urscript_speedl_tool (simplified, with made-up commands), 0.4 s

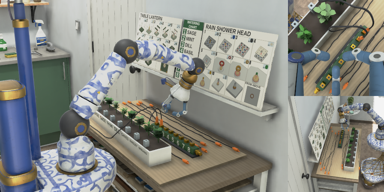R 110 599 1593, -43 88 18, 71 22 67, 30, tips 0 -23 133, 20 12 132, -20 11 132. Base. Camera 1623, 0 31 95, 100 0 0

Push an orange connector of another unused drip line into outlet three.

speedl(in_tool([-0.005, -0.034, 0.025, 0.04, -0.63, 0.25]), a=5)
rq_move(202)
set_thumb([0.000, 0.000, 0.000])
set_index([0.000, 0.000, 0.000])
set_middle([0.000, 0.000, 0.000])
set_base([0.000, 0.000, 0.000])
